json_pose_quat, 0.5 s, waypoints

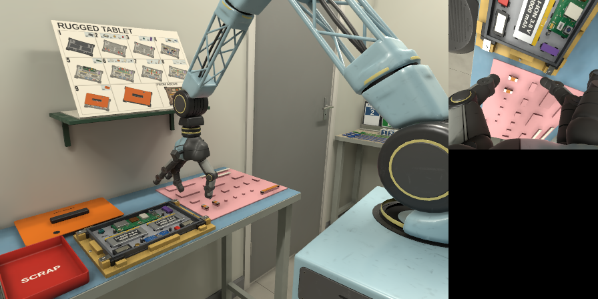R 699 -39 86, 1 0 -100, 97 25 1, 83, tips 0 -61 176, 30 125 157, 0 46 178, -30 124 158. Base. Camera -9 570 461, 66 -71 -25, -73 -68 0
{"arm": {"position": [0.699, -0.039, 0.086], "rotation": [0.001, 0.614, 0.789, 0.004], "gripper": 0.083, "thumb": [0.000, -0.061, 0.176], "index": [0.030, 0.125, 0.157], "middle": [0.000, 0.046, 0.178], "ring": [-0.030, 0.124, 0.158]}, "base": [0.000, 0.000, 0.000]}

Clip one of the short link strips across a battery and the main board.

{"arm": {"position": [0.681, -0.074, 0.071], "rotation": [0.001, 0.738, 0.675, 0.004], "gripper": 0.045, "thumb": [0.000, -0.042, 0.176], "index": [0.030, 0.124, 0.157], "middle": [0.000, 0.024, 0.178], "ring": [-0.030, 0.125, 0.157]}}
